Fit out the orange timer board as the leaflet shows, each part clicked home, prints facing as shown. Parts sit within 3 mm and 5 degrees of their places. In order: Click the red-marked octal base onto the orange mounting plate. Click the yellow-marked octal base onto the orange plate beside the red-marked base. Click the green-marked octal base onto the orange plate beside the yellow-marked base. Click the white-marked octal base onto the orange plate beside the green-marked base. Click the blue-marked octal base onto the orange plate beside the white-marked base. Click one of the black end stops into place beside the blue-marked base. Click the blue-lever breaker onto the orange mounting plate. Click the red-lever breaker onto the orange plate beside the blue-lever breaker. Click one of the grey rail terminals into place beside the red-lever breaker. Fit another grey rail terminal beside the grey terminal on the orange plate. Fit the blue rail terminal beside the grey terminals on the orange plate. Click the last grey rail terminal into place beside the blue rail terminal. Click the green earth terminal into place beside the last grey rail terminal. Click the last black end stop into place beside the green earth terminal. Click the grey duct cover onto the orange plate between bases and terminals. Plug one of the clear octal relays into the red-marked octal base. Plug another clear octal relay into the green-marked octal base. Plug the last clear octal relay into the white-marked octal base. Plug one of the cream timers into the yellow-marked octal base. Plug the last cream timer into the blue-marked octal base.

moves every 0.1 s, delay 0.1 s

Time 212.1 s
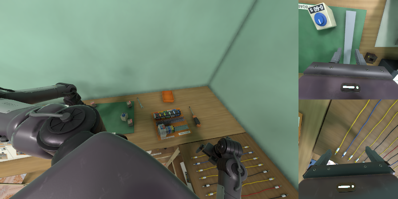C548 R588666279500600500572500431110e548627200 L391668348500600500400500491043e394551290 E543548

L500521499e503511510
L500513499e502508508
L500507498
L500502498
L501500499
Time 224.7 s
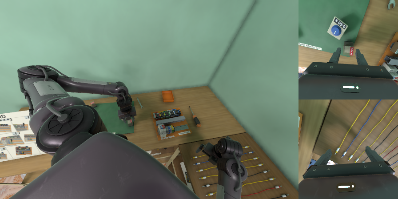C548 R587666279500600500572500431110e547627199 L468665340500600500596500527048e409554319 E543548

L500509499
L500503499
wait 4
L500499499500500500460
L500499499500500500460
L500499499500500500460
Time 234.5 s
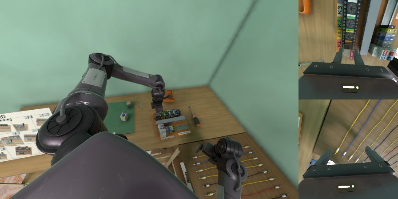C548 R587666279500600500572500431110e547627199 L520661357505600501520500402034e453555344 E543548

L501501499
L502501499
L503501499
L503501499
L502503499
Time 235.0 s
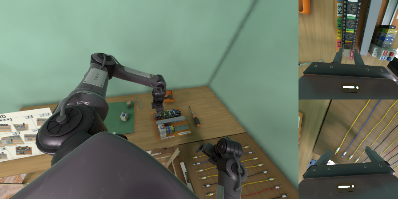C548 R587666279500600500572500431110e547627199 L521661357504600501520500402034e455555344 E543548

L500506499
L500510499
L500515499
L500513499
L500511499
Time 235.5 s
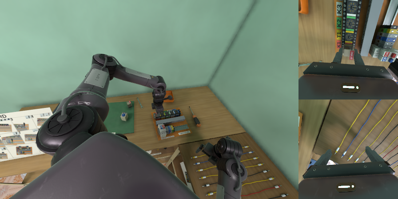C548 R587666279500600500572500431110e547627201 L521663358504600502520501402034e456556345 E543548

hold
hold
hold
L500510499
L500505499
L500500499
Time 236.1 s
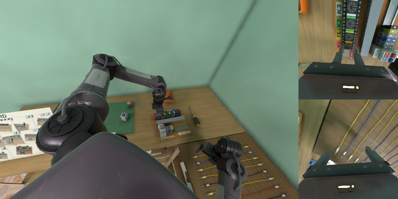C548 R587666279500600500572500431110e547627200 L521663358504600501520500402034e456556345 E543548

L500499499
hold
hold
hold
L500499499500500500514
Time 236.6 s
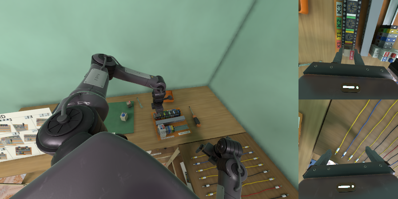C548 R587665279500600500572500431110e547627199 L521663357504600501520500402034e455556344 E543548

hold
hold
L500499499500500499500
hold
hold
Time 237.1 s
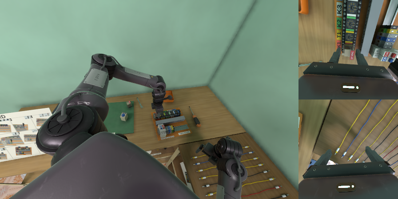C548 R587666279500600500572500431110e547627199 L521663357505600501520500402048e455556344 E543548

L500497498
L500487498
L498475500500498500500
L487469504500488501500
L475471509499477502500
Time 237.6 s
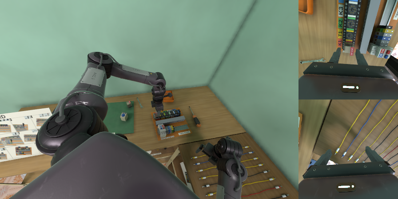C548 R587666279500600500572500431110e547627199 L518654358504600501527500404048e450553343 E543548

L464482514498469503500
L458494517498465503500e477497493
L456500518499463502500
L456500518500463501500
L456499518500462501500
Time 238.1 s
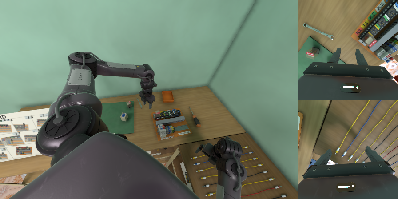C548 R587666279500600500572500431110e547627199 L494650369500600500585500447048e435553338 E543548

L456499518500463500500
L456499518501463500500
L456499518501463501500
L456499518500463501500
L459501517500464500500
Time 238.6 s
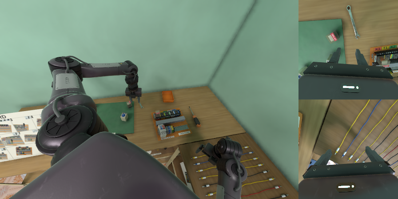C548 R587666279500600500572500431110e547627199 L470650380500600500599500516048e423554331 E543548

L467505513500470500500
L477509509501478500500
L487509504501486500500
L495506501500492500500
L499503499500496501500
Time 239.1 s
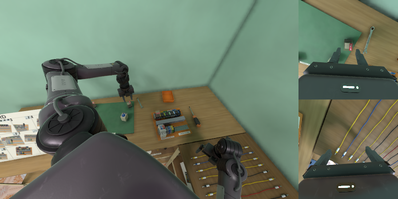C548 R587666279500600500572500431110e547627199 L461655384500600500589500546048e421554330 E543548

hold
L500500498
hold
hold
hold
L501508499
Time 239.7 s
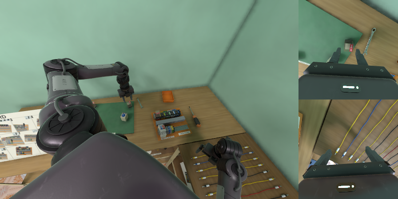C548 R587666279500600500572500431110e547627199 L461655384500600500589500546048e421554330 E543548

L500518499
L499522499
L500521499
L500515498
L500509498
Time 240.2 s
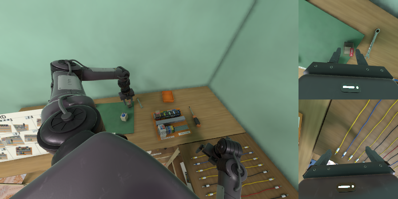C548 R587666279500600500572500431110e547627199 L461665384499600500589501546048e425557332 E543548

L500503499
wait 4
L500499498500500500460
L500499498500500500460
L500499499500500500460
hold
hold
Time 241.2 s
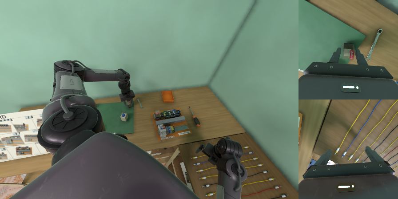C548 R587666279500600500572500431110e547627199 L461667384500600500589500546047e425557333 E543548

L500499498500500500461
hold
hold
hold
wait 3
L500486498500504500500
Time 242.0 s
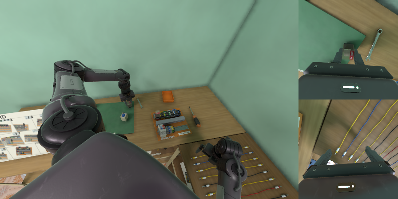C548 R587666279500600500572500431110e547627199 L461666384500600500589501546034e425557332 E543548

L501472498500509500500
L507460497500518500500
L515455495500526500500
L529462491500529500500
Re501500503 L541475488500530500500e514493510
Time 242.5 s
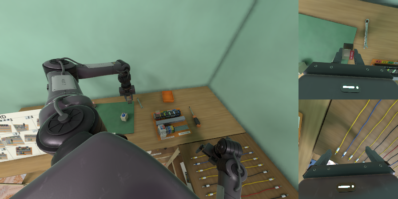C548 R587666279500600500572500431110e548627199 L471647381500600500600500505034e422554330 E543548

L549488486500530500500
L551495485500529500500
L551499484500529500500
L551499484500530500500
L551499484500530500500
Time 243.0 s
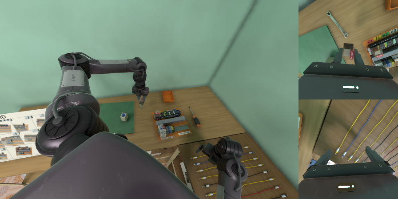C548 R587666279500600500572500431110e547627199 L498645373499600500587501450034e436552338 E543548

L551499484500530500500e540496514
L551499484500529499500e541494512
L551498485500529499500
L551498484500529500500
L551500485500529500500
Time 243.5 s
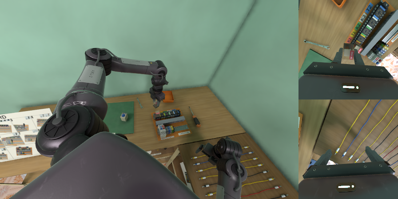C548 R587667279500600500572500431110e547627199 L526646365500600500546500411034e458550344 E543548

L548505485500527500500
L542512487500524500500
L525520492500514499500
L508524496
L499520498
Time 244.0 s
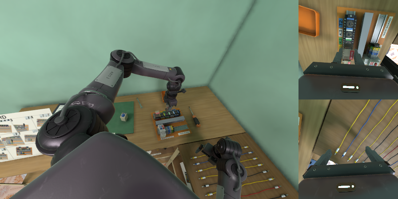C548 R586667279500600500572500431110e546627199 L540655361500600499520499402034e475554344 E543548

L498512499
L499506499501500500500
L500503499
L501501499
L500500499
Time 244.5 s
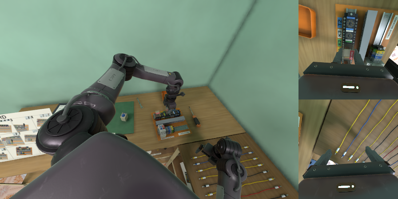C548 R587667279500600500572500431110e546627199 L541659361500600500520500402034e476556344 E543548

hold
hold
L500499498
hold
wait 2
L500501499
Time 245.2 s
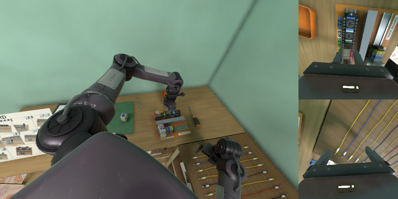C548 R587667279500600500572500431110e546627199 L541659361500600500520500402034e476556344 E543548

L501504499
L501504498
L501503498
L499501498
L497500498
